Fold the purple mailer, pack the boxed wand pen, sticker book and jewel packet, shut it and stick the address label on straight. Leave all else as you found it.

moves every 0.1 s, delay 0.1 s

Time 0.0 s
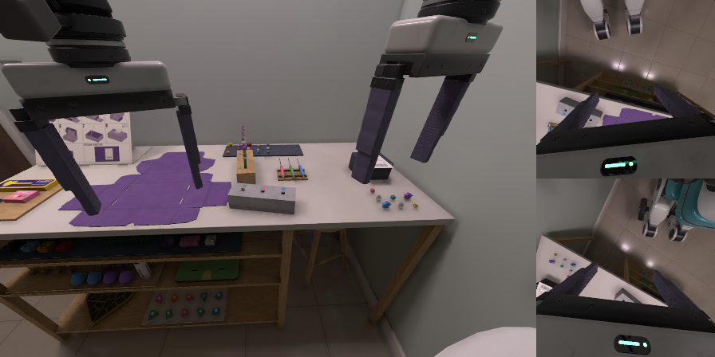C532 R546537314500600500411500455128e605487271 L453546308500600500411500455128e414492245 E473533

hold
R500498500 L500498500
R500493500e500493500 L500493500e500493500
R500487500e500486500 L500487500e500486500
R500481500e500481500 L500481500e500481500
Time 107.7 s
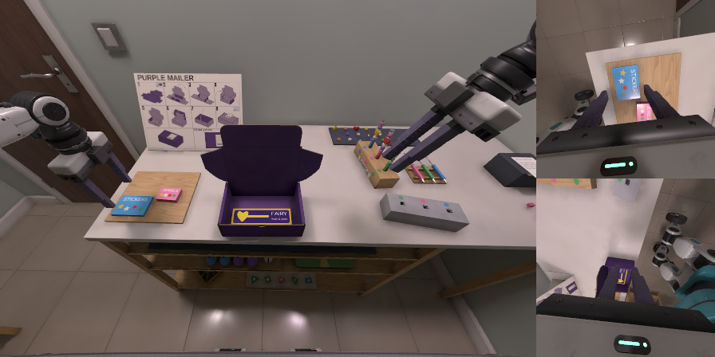C548 R565574327457590500500500400029e626538263 L386615337500600500501500600084e371542264 E500548

L500503500
L500516501500501500500
L500530503
L500537503500501500500
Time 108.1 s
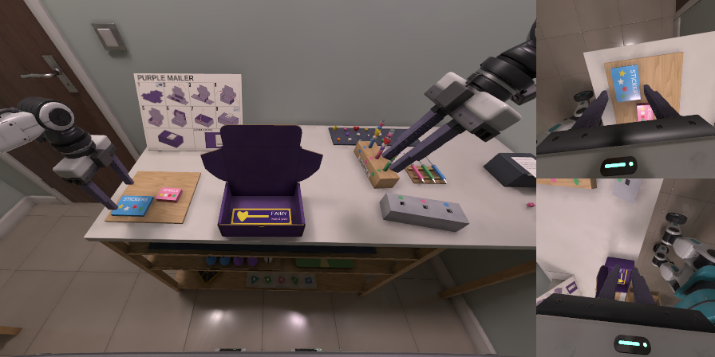C548 R565574327457590500500500400029e626538263 L386621338499600500502500600084e372544265 E500548

L500535502
L500526500
L500516500
L500507500
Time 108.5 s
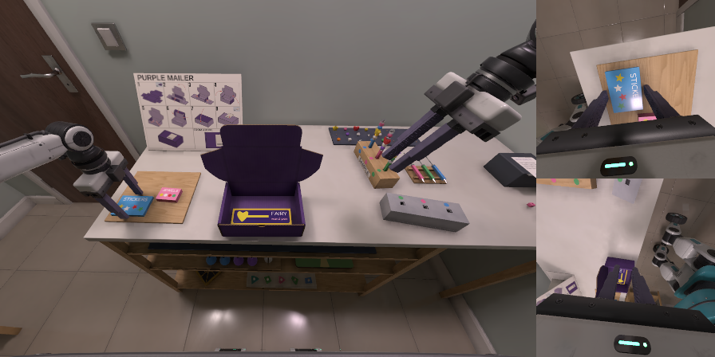C548 R565574327457590500500500400029e626538263 L386633338499600500503500600084e374549266 E500548

hold
hold
L500499500500500500479
hold
hold
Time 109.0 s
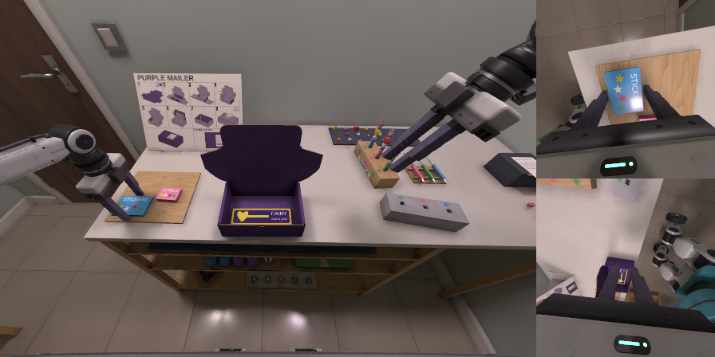C548 R565574327457590500500500400029e626538263 L386634338499600500503500600084e374549266 E500548

hold
hold
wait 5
L500479500e497489499
L503458500
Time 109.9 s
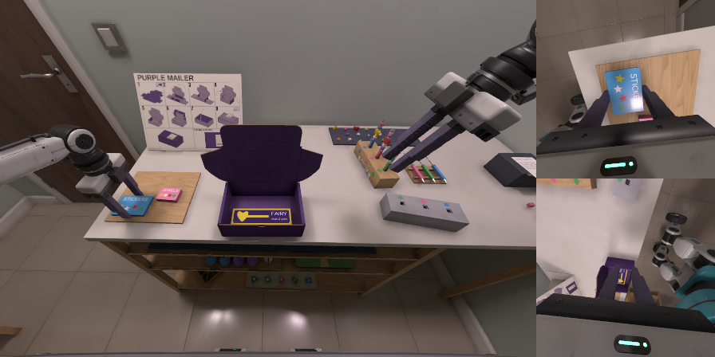C548 R565574327457590500500500400029e626538263 L386633338499600499503501600074e373547266 E500548

L515455498
L528465494
L539478493
L547489492499499500500
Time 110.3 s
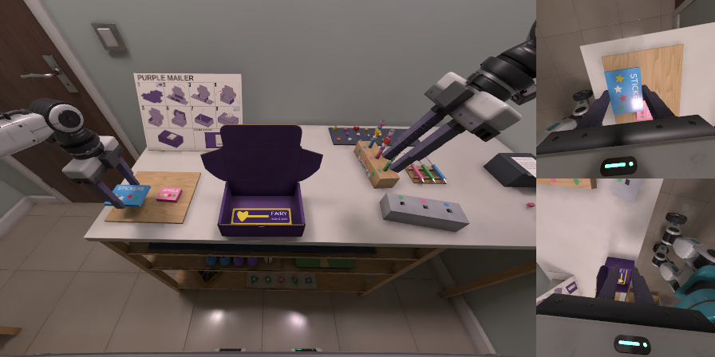C548 R565574327457590500500500400029e626538263 L395615337499600500502500600074e373542265 E500548

L550494492
L550494492500499499500e509498513
L550494492
L550494491
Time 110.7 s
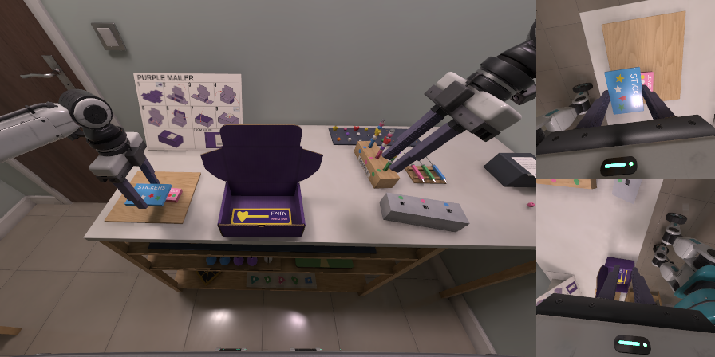C548 R565574327457590500500500400029e626538263 L416613333499600500501500600074e376542271 E500548

L550495491499499500500
L549495492
L550496494e521499522
L550497495500500499500
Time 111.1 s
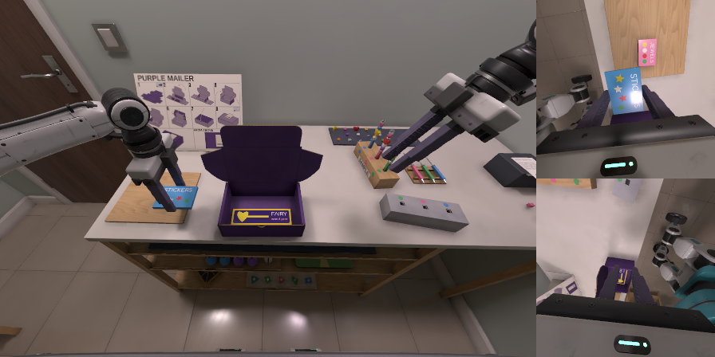C548 R565574327458591500500500400029e626538263 L438610330499600500500500600074e385543280 E500548

L551499497
L551500498
L551501499
L551501500
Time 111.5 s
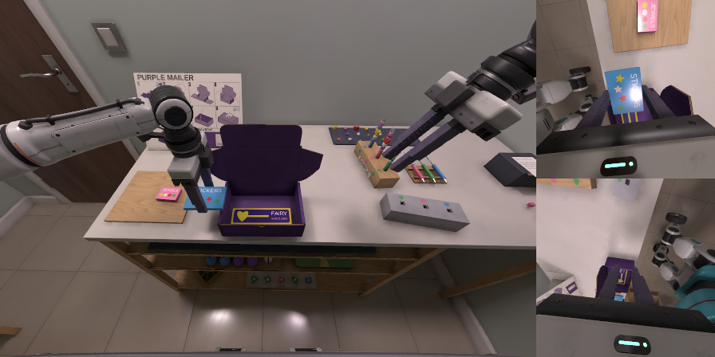C548 R565573327458591500500500400029e626537264 L460610328499600499500501600074e399544291 E500548

L550502501
L550502501e541499517
L550502500
L547501500
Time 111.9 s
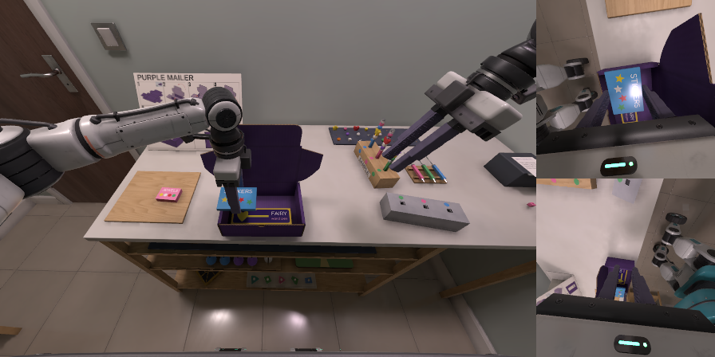C548 R565574327458591500500500400029e626537263 L482611329499600499500501600074e417544298 E500548

L530501499
hold
hold
hold
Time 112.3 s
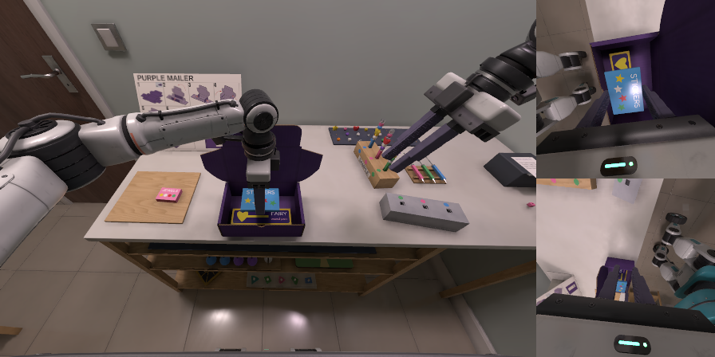C548 R565574327457591500500500400029e626538263 L492611329499600500500500600074e423545300 E500548

L502516500
L504532500
L502539500
L500536501
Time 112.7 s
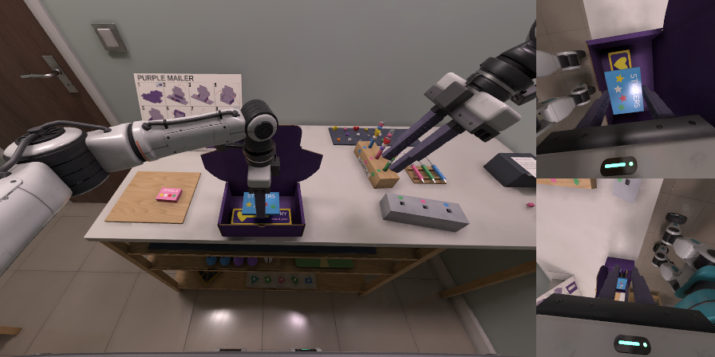C548 R565574327457590500500500400029e626538263 L493620329499600499500501600074e425551299 E500548

L500527500
L500517500501500500510
L500508500501500500508
hold
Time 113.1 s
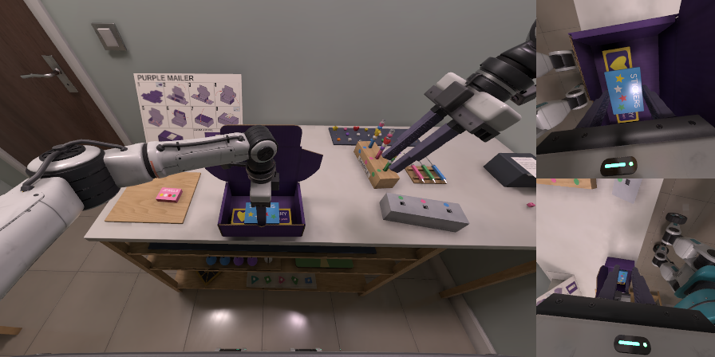C548 R565574327457590500500500400029e626538263 L493630329499600500500500600074e425555298 E500548

hold
hold
hold
hold
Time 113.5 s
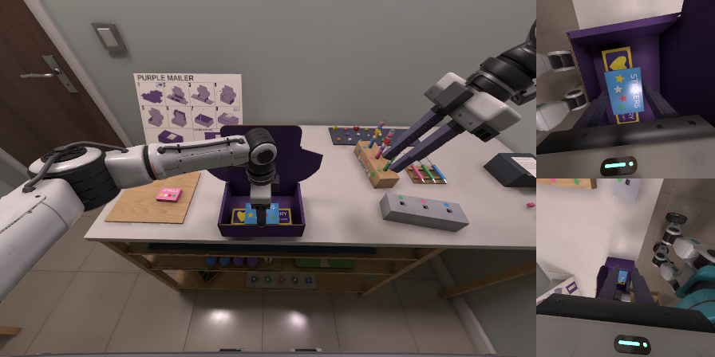C548 R565574327457590500500500400029e626538263 L493631329499600500500500600082e425555298 E500548

hold
L497500500e498496501
L481499500
L463499500
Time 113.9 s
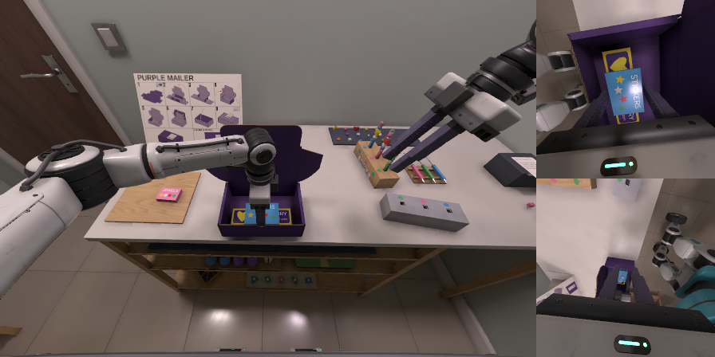C548 R565574327457590500500500400029e625538263 L490630329499600500500500600082e422554298 E500548

L456500500
L460501499499500500490
L476504498
L491508496499500500485
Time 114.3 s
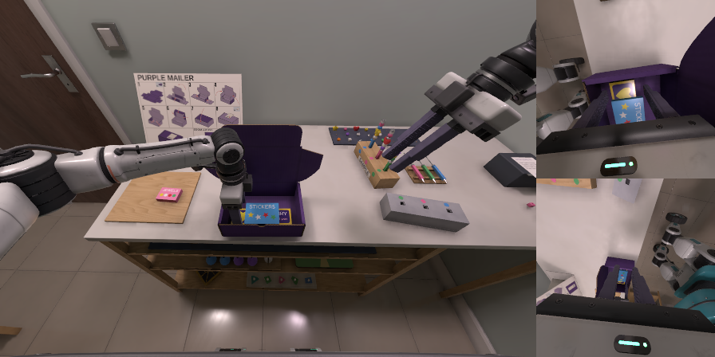C548 R565574327457590500500500400029e626538263 L474631328500600500500500600082e409554294 E500548

L499509497
L500508499
hold
hold
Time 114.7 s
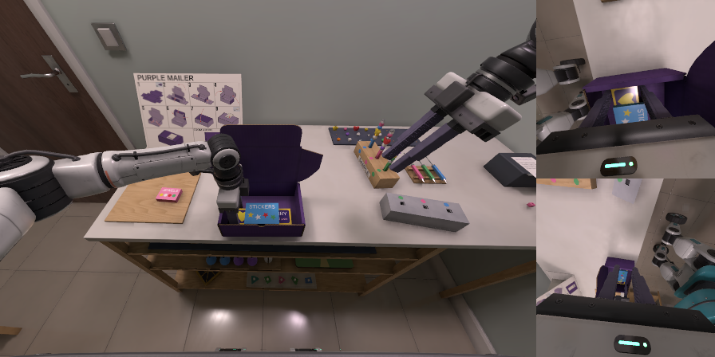C548 R565574327457590500500500400029e626538263 L474634327500600499500501600067e408555293 E500548

L500500500500500500479
hold
hold
hold
hold
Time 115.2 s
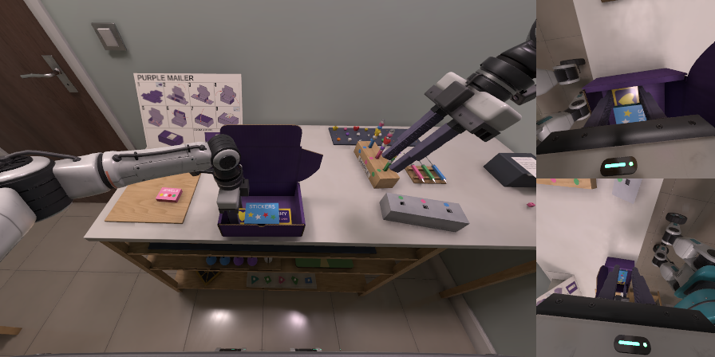C548 R565574327457590500500500400029e626538263 L474634327500600499500501600056e408555293 E500548

hold
hold
L502500500
L503500500
hold
L501500500500500500511
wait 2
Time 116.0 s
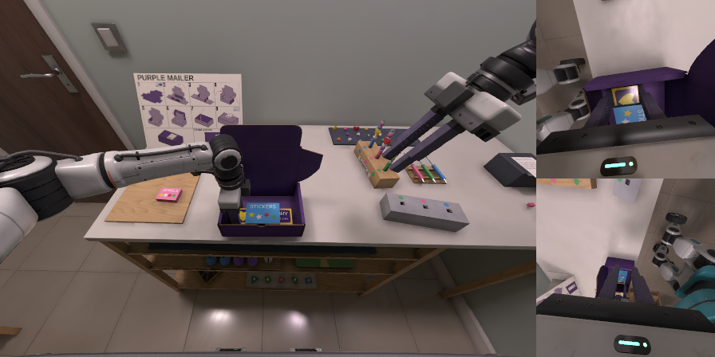C548 R565574327457590500500500400029e626538263 L475634327500600499500501600056e409555293 E500548

hold
hold
hold
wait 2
L500478500
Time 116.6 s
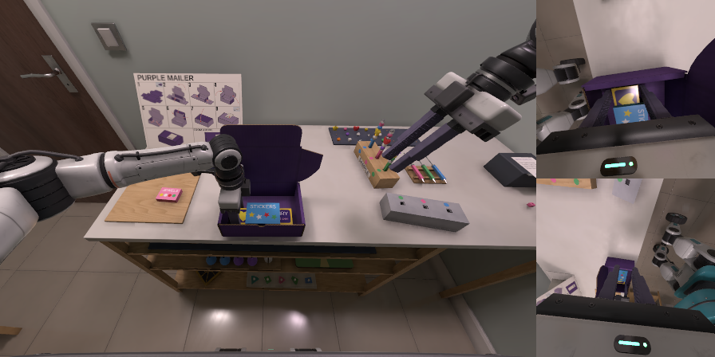C548 R565574327457590500500500400029e626538263 L475634327500600499500501600067e409555293 E500548

L499457500e496477504
L496449500
L489453500500500501492
L475464500
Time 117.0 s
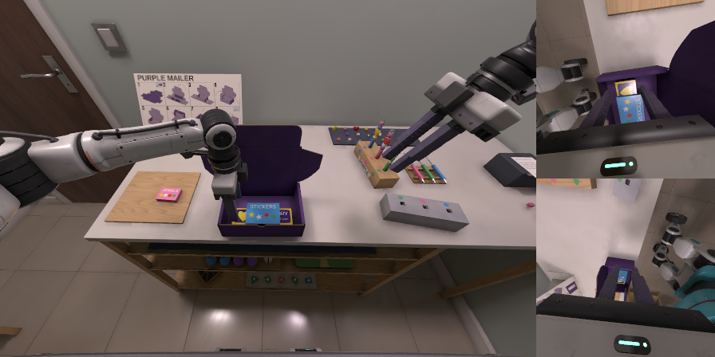C548 R565574327457590500500500400029e626538263 L473615327500600500500500600067e406546294 E500548

L461477500
L452491500
L449500502
L449504506e469497477
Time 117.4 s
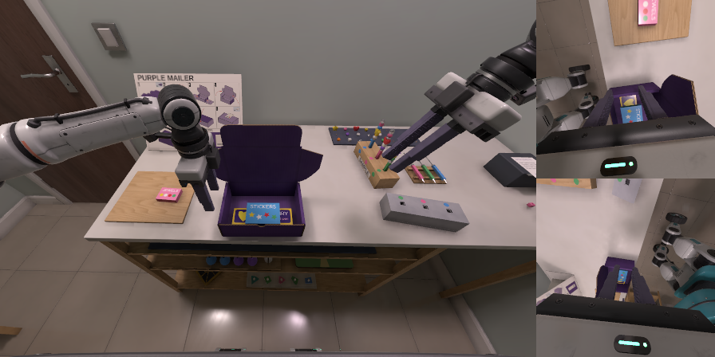C548 R565574327457590500500500400029e626538263 L454609328500600500500500600059e391543286 E500548

L451505512500501500500e475495480
L453506518500503500500
L456507523500504500500
L457507527500504501500
